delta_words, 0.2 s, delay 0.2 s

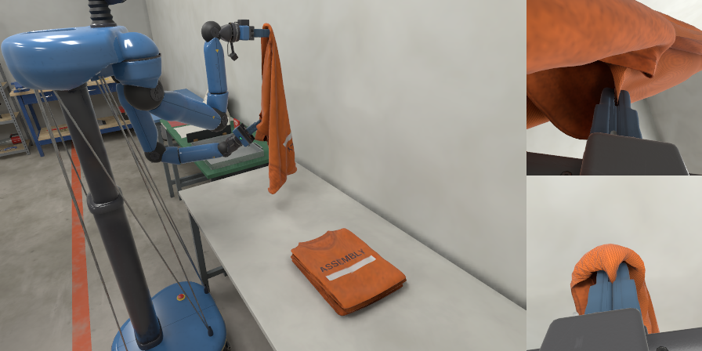R 5 95 1386, 88 9 46, 47 -1 -88, 5. L -40 464 1391, 78 -60 -19, -58 -80 15, 3. Base. Camera 902, -2 46 89, 100 5 0

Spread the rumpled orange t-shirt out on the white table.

R right 11 up 1 away 5 tipaway 4 cw 1 tipleft 2 close 5 L left 10 up 10 away 1 tipaway 6 ccw 2 tipleft 2 close 3 B500500500
